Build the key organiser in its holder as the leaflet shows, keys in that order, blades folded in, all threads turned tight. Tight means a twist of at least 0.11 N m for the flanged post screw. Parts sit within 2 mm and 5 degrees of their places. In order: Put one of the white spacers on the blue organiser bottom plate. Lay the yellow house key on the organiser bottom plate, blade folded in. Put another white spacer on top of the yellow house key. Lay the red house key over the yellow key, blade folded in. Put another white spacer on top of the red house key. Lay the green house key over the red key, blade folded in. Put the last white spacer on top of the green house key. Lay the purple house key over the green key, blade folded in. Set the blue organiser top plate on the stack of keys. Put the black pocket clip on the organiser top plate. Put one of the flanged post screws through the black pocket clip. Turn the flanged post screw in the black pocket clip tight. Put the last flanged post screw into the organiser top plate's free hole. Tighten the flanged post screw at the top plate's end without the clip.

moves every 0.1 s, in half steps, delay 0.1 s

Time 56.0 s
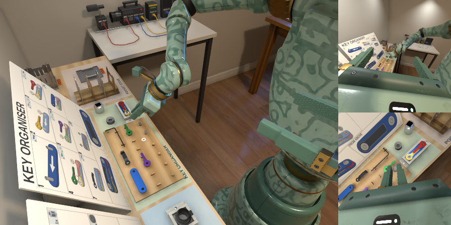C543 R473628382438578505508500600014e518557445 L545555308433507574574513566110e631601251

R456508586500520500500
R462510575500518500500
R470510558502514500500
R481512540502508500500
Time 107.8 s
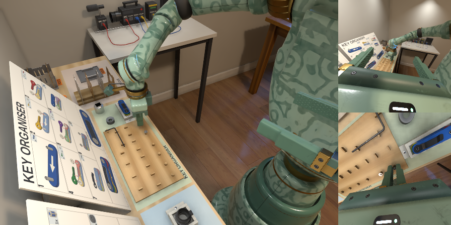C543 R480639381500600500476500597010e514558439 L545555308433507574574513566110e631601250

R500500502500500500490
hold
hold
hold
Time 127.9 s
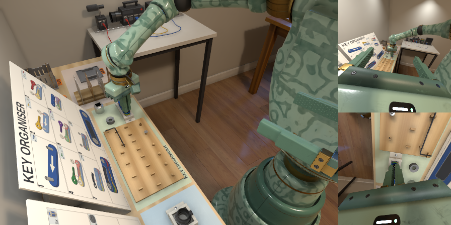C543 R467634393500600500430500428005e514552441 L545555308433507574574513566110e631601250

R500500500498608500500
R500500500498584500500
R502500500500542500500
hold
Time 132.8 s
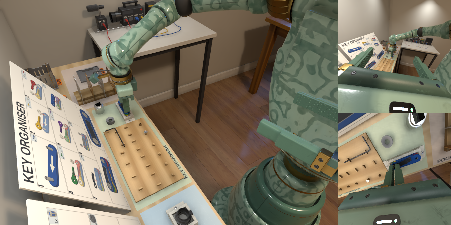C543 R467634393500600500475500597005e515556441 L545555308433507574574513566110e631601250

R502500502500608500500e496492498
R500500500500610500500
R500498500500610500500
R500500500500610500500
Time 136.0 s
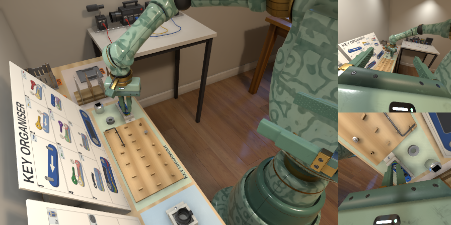C543 R467635393500600500400500500010e513550441 L545555308433507574574513566110e631601251

R500496500502400500500
R500498500502392500500
R500500500500392500500
R500498500500392500500
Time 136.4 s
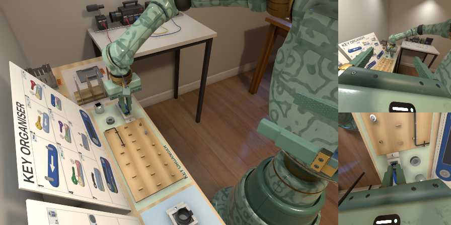C543 R467634393500600500421500439010e514551441 L545555308433507574574513566110e631601251

R502498502500390500500e498498500
R502500500502390500500
R500500500502390500500
R500498500500390498500
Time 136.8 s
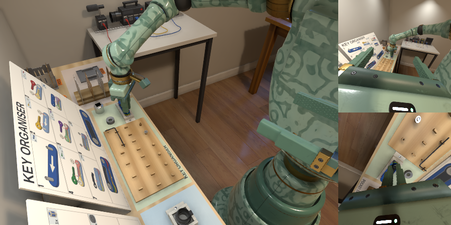C543 R467634393500600500492500400010e514552441 L545555308433507574574513566110e631601250

R500498502500390498500
R500500500500390500500
R500500500500392500500
R502500500502392500500
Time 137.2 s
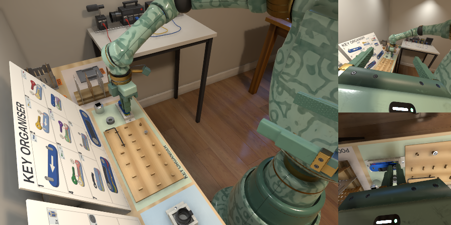C543 R467634393500600499568499427010e514553441 L545555308433507574574513566110e631601250

R502498500500392502500
R500498500500390500500e500498500
R500500502500390500500
R500500500500390500500
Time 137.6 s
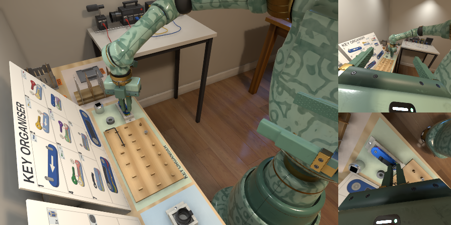C543 R467634393500600500600500501010e514554441 L545555308433507574574513566110e631601250

R500500500502390500500
R500498500502392500500
R500498502500392500500
R502498502500390500500
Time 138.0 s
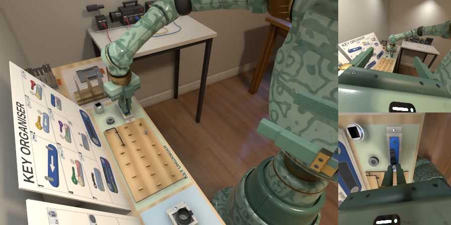C543 R467634393501600501566499575010e515555441 L545555308433507574574513566110e631601250

R502500500500390500500e500498502
R500500500500392500500
R500500500500392500500
R502500500500390500500
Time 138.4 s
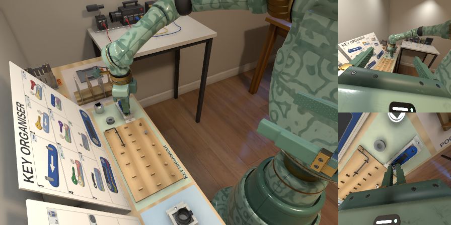C543 R467634393500600500490500599010e515555441 L545555308433507574574513566110e631602250

R500498500500414500500
R500500500500460500500
R500500500
hold
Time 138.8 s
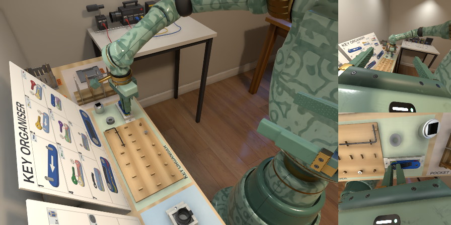C543 R467634393500600500435500576010e515556442 L545555308433507574574513566110e631602250

R500498500500500500490
hold
hold
hold
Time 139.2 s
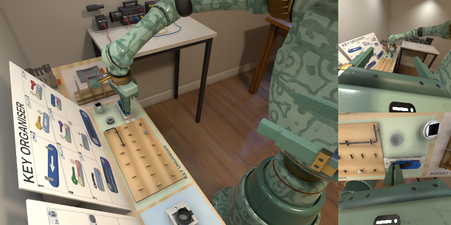C543 R467634393500600500435500576005e515556442 L545555308433507574574513566110e631602250

R500498500500526500500
R500498500500570500500
R502500500500598500500
R502500500500606502500
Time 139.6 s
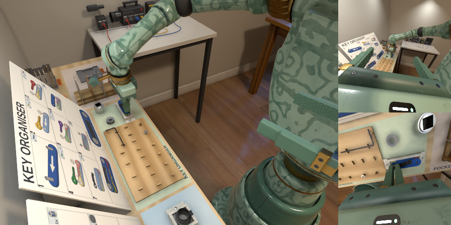C543 R467634393500600500456500590005e515556441 L545555308433507574574513566110e631602250

R500500502500608502500e498490500
R500500502500608500500
R500498502500608500500
R500500502500608500500
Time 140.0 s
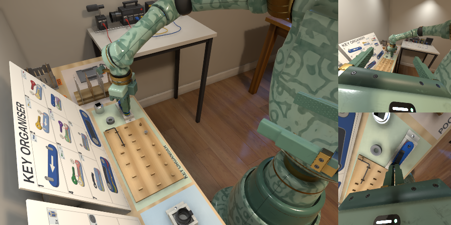C543 R467634393500600500535500594005e515554441 L545555308433507574574513566110e631601250

R500500502500608500500
R500500502500608500500
R500500502500608500500
R500500502500608500500
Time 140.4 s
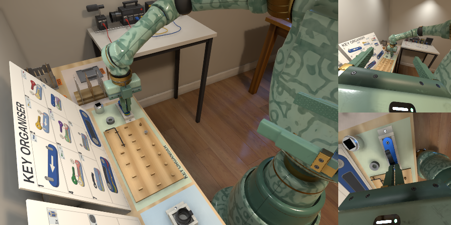C543 R467634393500600500592500538005e515554441 L545555308433507574574513566110e631601250

R500500502500608500500
R500500502500608500500e496490498
R500500502500608500500
R502500502500608500500
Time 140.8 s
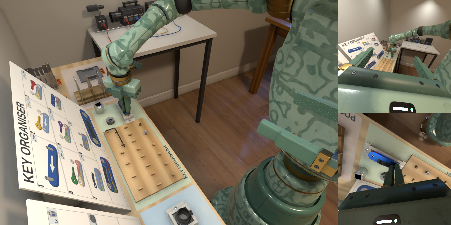C543 R467635393500600499591500459005e514553441 L545555308433507574574513566110e631601250

R502500500500608500500
R502500500500608500500
R502500500500608500500
R502500500500608500500
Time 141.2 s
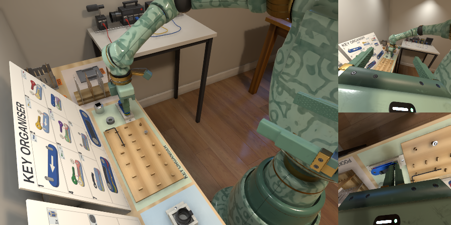C543 R467635393500600500531500405005e514552441 L545555308433507574574513566110e631601250

R502500500498608500500
R502500500498608500500
R502500500500608500500e496492496
R500500500500608500500
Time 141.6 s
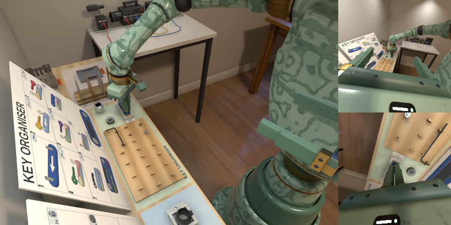C543 R467635393500600500452499412005e514552441 L545555308433507574574513566110e631601250

R500500498498608500500
R502500500498608500500
R502500500500584500500
R502500500500540500500
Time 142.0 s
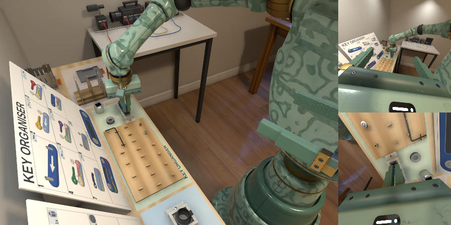C543 R467635393500600500403500475005e513551441 L545555308433507574574513566110e631601250

hold
hold
R500500500500500500510
R500500500500500500506
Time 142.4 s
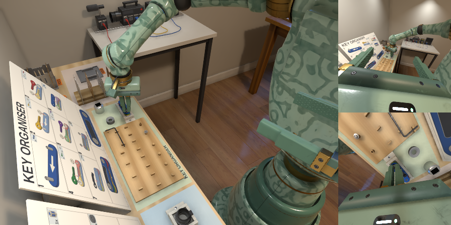C543 R467635393500600500400500493005e513551441 L545555308433507574574513566110e631601250

R500500500500496500500
R502498500500478500500
R502498498500460500500
R502498498500452500500
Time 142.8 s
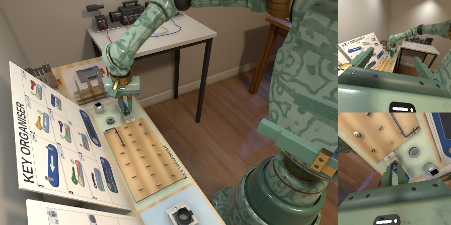C543 R467635393500600500401500486015e513551441 L545555308433507574574513566110e631601250

R502496500500448500500
R504498500500430500500
R504500500500410500500
R504498500502402500500e500496500
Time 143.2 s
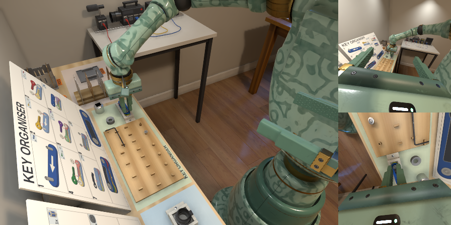C543 R467634392500600500416500445011e514551441 L545555308433507574574513566110e631601250

R504498500502400500500
R502498498500400500500
R502500500500400500500
R500498502500400500500
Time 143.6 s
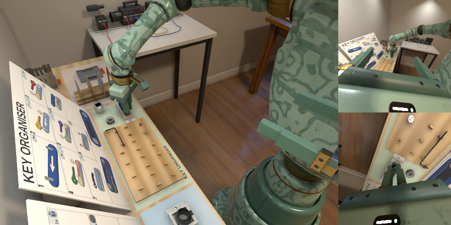C543 R468634392500600500477500403011e514551441 L545555308433507574574513566110e631601251

R500500502502400500500
R500500500502402500500
R502500500500402500500
R502498500500400498500
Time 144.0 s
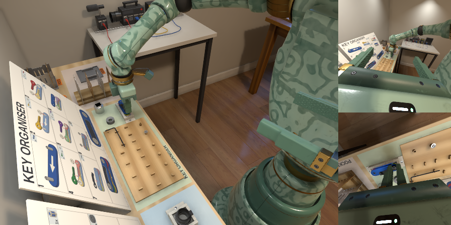C543 R468634392500600500550500413012e514553442 L545555308433507574574513566110e631601251

R502498500500400500500
R500498498500400500500e498498498
R502500500502402500500
R500500500502400500500
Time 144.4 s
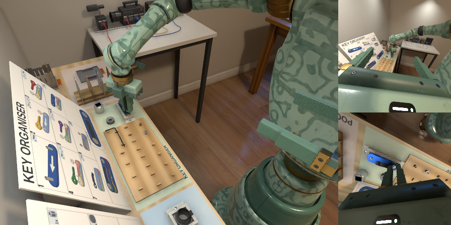C543 R468634392500600500596500471012e515553442 L545555308433507574574513566110e631601251

R500500500500400500500
R502500500500400500500
R502500502500402500500
R500498500500402500500
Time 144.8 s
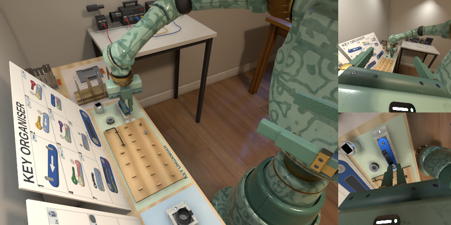C543 R468634392500600500589500546011e515554442 L545555308433507574574513566110e631601250

R500500500500408500500
R500502500500440500500
R500504500500478500500
R500504500500496500500
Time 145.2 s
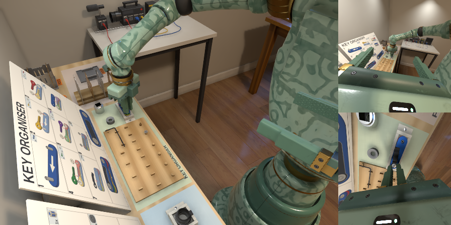C543 R468635392500600500545500589011e515555442 L545555308433507574574513566110e631601250

hold
R502502502
hold
hold
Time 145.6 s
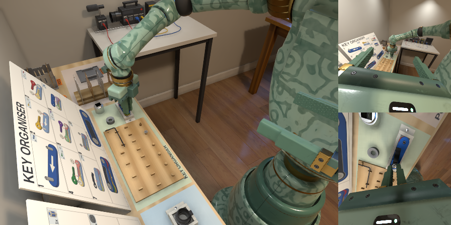C543 R468635392500600500544500590011e515555441 L545555308433507574574513566110e631601250

hold
R500502500500500500503
hold
R502500500500500500496
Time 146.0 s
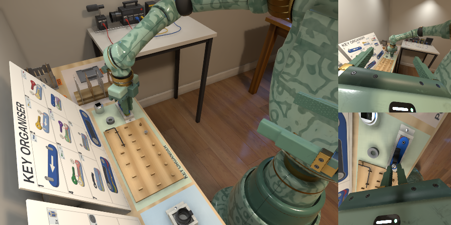C543 R468635392500600500544500590015e515555442 L545555308433507574574513566110e631601251

R500492500
R500492502500524500500
R498496502500566500500e496490498
R498500500500594500500
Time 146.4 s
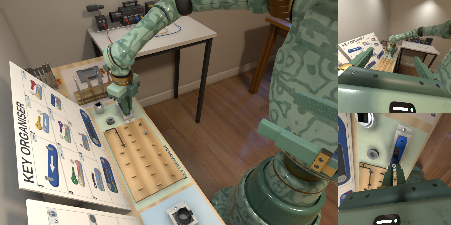C543 R468635392500600500556500583010e515555442 L545555308433507574574513566110e631601250

R498498500500602500500
R498498500500604500500
R498500502500604500500
R498500500500604500500
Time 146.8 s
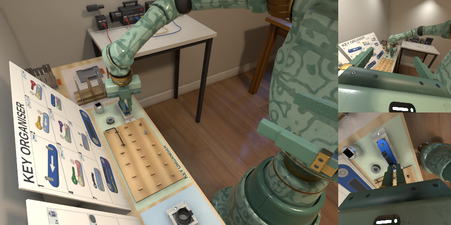C543 R467635392500600500598500520010e515554441 L545555308433507574574513566110e631601250

R500500500500604500500
R500500500500604500500
R500498500500604500500
R500498500498604500500e498488502
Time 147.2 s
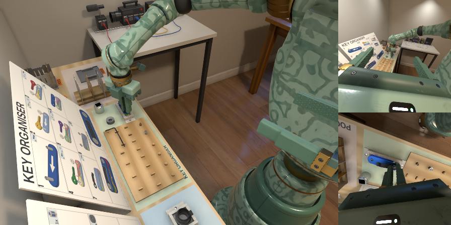C543 R467635393500600500583500444010e514554441 L545555308433507574574513566110e631601250

R500498500498602502500
R502498500500604500500
R502500500500604500500
R500500500500604500500
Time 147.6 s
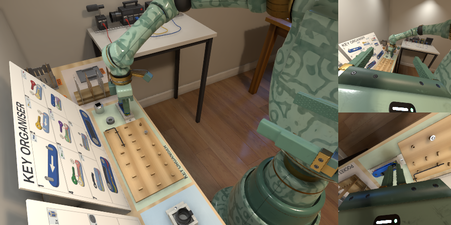C543 R467635393500600500519500402010e514552441 L545555308433507574574513566110e631602250

R500500500500604500500
R502500500500604500500
R502500500498604500500
R500500500498604500500
